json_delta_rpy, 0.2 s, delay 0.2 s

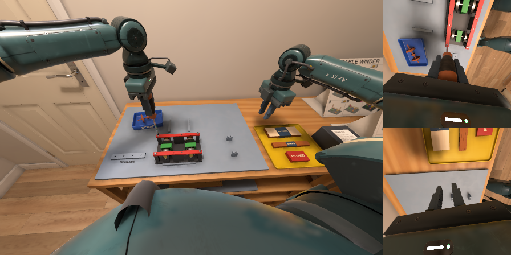R 390 -430 157, -1 0 -100, -100 8 1, 23. L 476 3 222, 0 1 -100, -94 35 1, 29. Base. Head -18 47. Camera 105 -25 498, 65 -21 -73, -31 -95 0

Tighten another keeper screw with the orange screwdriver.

{"left": {"position": {"x": 0.4, "y": -0.2, "z": -0.1}, "rotation": {"roll": -0.1, "pitch": 0.1, "yaw": -24.6}, "grip": 0.00}}
